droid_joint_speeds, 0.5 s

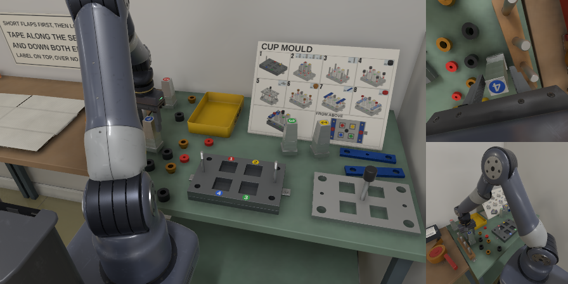R joints -20 38 89 0 54 27, 484 156 90, 0 0 -100, 11 99 0, 51. Torso joints 526. Base. Camera -297 -297 681, 76 24 -61, 27 -96 -5

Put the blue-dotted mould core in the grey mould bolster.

[0.00, -0.02, 0.00, 0.00, 0.02, 0.00, 1.00, 0.000, 0.000, 0.000, 0.000]
